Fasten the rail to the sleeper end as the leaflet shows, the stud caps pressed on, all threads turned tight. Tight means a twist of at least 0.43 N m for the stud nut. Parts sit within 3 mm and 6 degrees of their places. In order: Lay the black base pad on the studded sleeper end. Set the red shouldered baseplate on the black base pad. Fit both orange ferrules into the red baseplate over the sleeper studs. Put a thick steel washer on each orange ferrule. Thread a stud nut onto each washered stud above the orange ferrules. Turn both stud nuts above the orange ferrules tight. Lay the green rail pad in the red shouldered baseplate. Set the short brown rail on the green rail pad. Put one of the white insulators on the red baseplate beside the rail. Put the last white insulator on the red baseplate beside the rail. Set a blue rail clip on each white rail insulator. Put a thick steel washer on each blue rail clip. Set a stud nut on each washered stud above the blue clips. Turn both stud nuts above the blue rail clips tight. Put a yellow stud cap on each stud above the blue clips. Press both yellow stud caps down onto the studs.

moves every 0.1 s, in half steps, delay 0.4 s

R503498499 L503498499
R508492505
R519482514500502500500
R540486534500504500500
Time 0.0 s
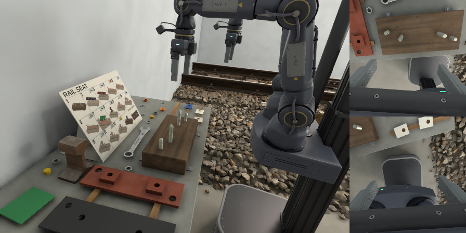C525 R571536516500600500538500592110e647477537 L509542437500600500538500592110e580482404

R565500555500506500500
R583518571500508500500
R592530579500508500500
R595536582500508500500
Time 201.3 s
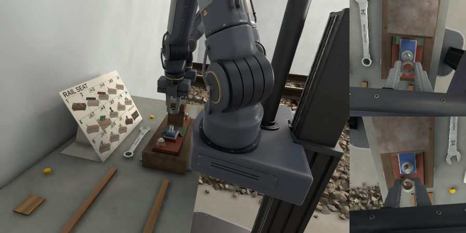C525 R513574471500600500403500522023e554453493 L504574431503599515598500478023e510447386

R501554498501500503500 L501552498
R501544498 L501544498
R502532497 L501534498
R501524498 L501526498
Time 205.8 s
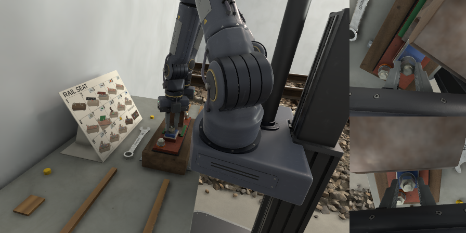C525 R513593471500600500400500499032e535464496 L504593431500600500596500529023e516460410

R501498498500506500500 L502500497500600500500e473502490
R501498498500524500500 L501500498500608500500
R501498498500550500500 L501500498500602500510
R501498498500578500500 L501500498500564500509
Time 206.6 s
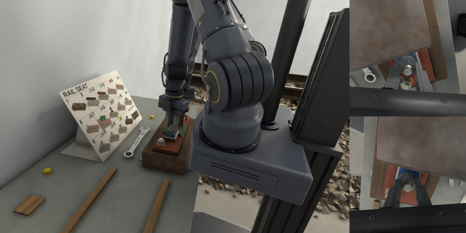C525 R513594471500600500400500505023e534463495 L504593431500600500575500434023e507460407

R501498498500518500500 L501500498500400500500
R501498498500478500500 L501498498500392500500
R501498498500450500500 L501498498500398500468
R501500498500422500500 L501500498500438500500
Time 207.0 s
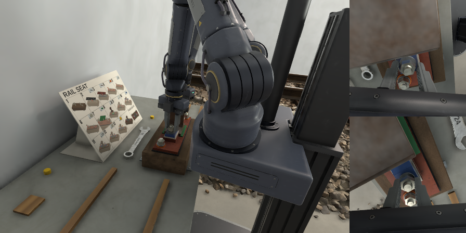C525 R513594471500600500425500566023e532461490 L504594431500600500593500462032e510460408

R501500498502398501500 L501500498
R501500498502388501500
R501498498500396500468 L501500498500506500500
R501498498500438500500 L501500498500526500500
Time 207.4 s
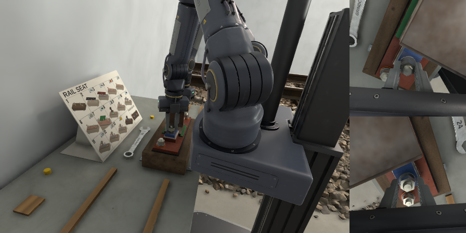C525 R513594471500600500408500539032e533462493 L504593431500600500596500527023e516460411

L501500498502550501500
L501500498502578501500
R502498497500506500500 L501500498500600500500e473502490
R502498497500526500500 L501500498500610500500
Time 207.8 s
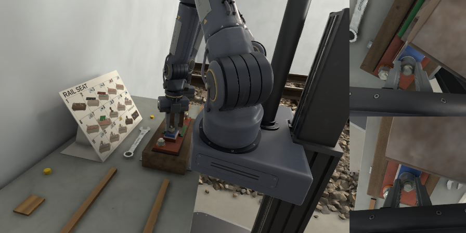C525 R513594471500600500404500472024e535464497 L504593431500600500598500522023e515460410

R501498498500550500500 L501500498500604500510
R501498498500578500500 L501500498500564500509
R501498498500600500500 L501500498500518500500
R501498498500608500500e491492480 L501500498500476500500
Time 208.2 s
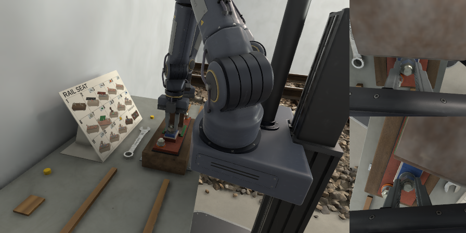C525 R513594471500600500402500478023e535464496 L504593431500600500590500456023e510460408

R501498498499604502500 L499500497500448500500
R499498497499566502500 L501498498500420500500
R499498497500528500500 L501498498500400500500
L501500498500392500500
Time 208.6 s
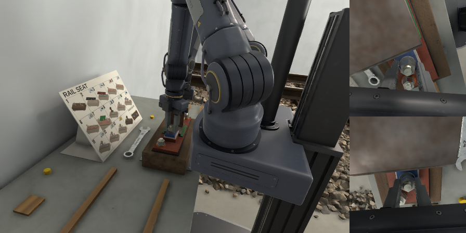C525 R513594471500600500410500543023e533462492 L504594431500600500579500438032e508460407

L501500498500396500468
L501498498500438500500
L501498498
hold
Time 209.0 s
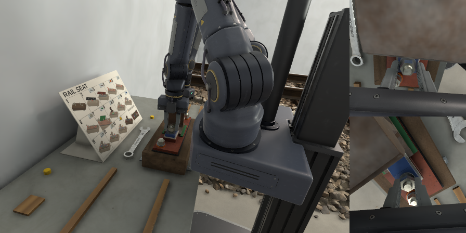C525 R513594471500600500427500568023e532461490 L504594431500600500600500501032e513460410

L501500498502506501500
L502500497502526501500
L502500497500550500500
L502500497500578500500
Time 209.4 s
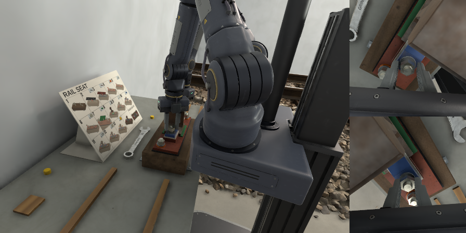C525 R513594471500600500427500568023e532461490 L504593431500600500596500529024e516460411

L502500497500600500500
L501500498500610500500e470502488
L501500498500604500500
L501500498500566500500
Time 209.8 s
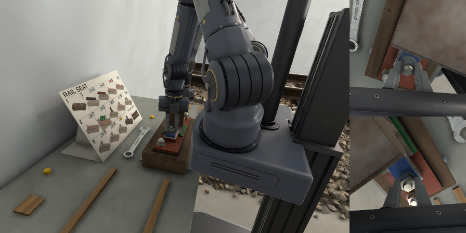C525 R513594471500600500427500568023e532461490 L504594431500600500600500495023e513460409

hold
L499500497500504500500
hold
hold
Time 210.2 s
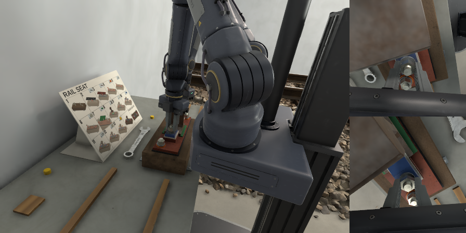C525 R513594471500600500427500568023e532461490 L504594431500600500575500433023e507460407

R499498497500496500510 L499500497500496500510
R499498497500492500509 L499500497500490500509
R499498497500472500500 L499500497500472500500
R501498498500448500500 L501500498500450500500
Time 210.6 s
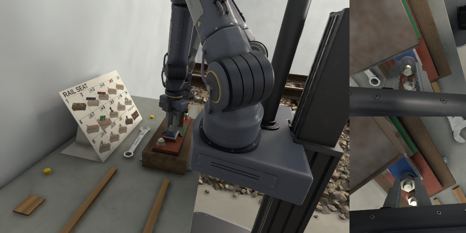C525 R513594471500600500427500568023e532461490 L504594431500600500573500432023e507460407

R503500499500420500500 L503498499500422500500
R504500498502402501500 L503498499500400500500
R502500497502394501500 L501498498500392500500
R501498498500400500468 L501500498500398500468
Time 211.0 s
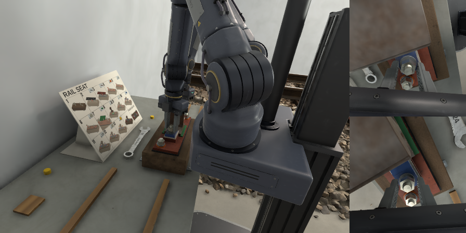C525 R513594471500600500415500552032e533462492 L504594431500600500585500448032e508460408

R501498498500438500500 L501500498500438500500
hold
R501498498500498500500
R501498498500506500500 L501500498500506500500
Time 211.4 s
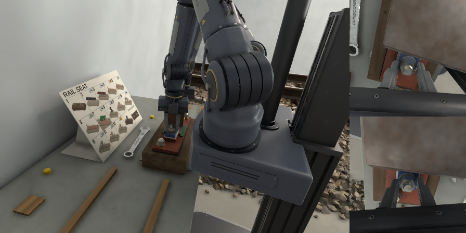C525 R513594471500600500402500482024e535464497 L504594431500600500598500519023e515460410

R501498498500526500500 L501500498500526500500
R501498498500550500500 L501500498500550500500
R501498498500578500500 L501500498502578501500
R501498498500598500500 L501500498502600501500
